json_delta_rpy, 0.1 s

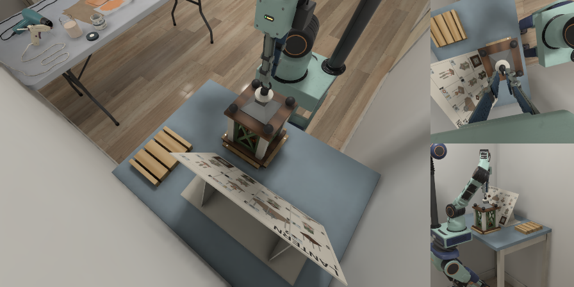R 322 46 331, 0 0 -100, -100 1 0, 19. Base. Camera 692 203 698, -33 -33 -88, -63 78 -6

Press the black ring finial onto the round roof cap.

{"arm": {"position": {"x": -0.1, "y": 0.1, "z": 12.6}, "grip": 0.36}}
